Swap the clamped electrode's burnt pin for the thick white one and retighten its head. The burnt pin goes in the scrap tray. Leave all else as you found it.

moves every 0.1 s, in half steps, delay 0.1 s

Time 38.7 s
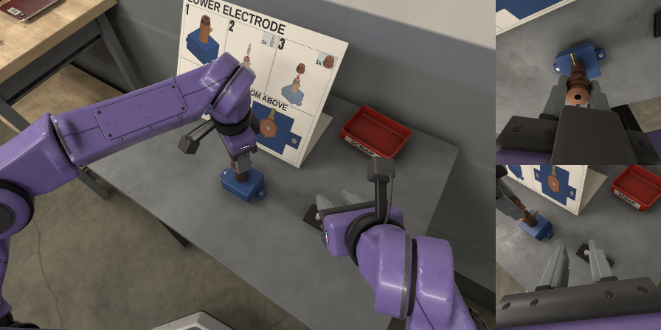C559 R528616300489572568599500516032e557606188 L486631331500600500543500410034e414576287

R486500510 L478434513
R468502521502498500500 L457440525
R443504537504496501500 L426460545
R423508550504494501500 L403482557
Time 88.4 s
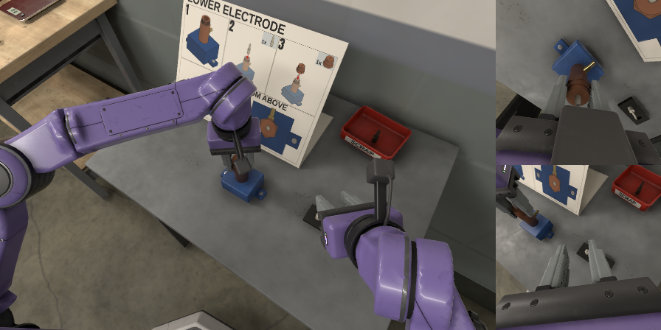C559 R527616300489572569599500516031e557606187 L486636331500600500600500503034e407585301

L498500500
hold
L498500500500504500521
hold
hold
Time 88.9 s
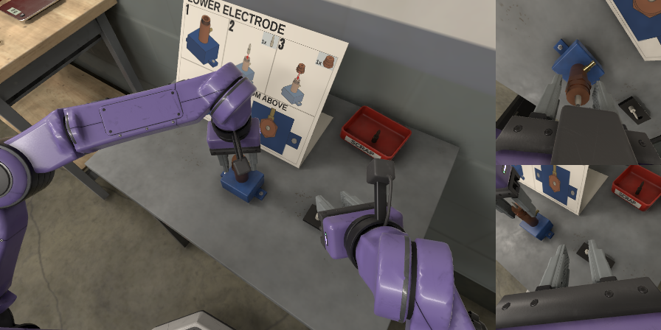C559 R527616300489572569599500516031e557606187 L486637331500600500600500502055e407585301

hold
L500488500
L500468500
L498444500500500498500
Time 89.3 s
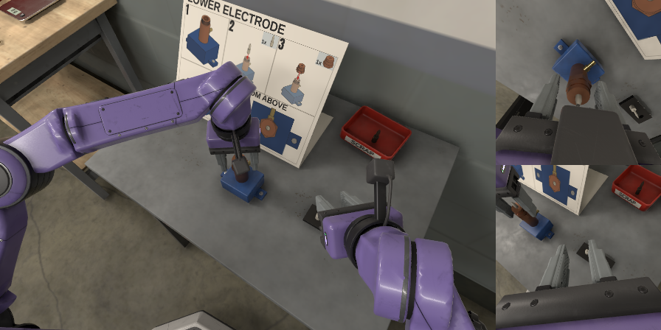C559 R527616300489572569599500516031e557606187 L486635331500600500600500501055e407585301

L493424503503498496500
L487424508508492489500
L479442515516486478500
L473462518519484471500
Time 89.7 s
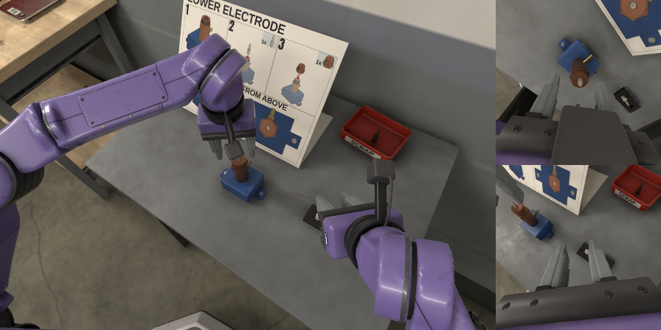C559 R527616299489572569599500516031e557606187 L485623331504600503600495504055e406581299

L470472521522482467500
L470474519522482467500
L470474519522482467500
L470472519522482467500
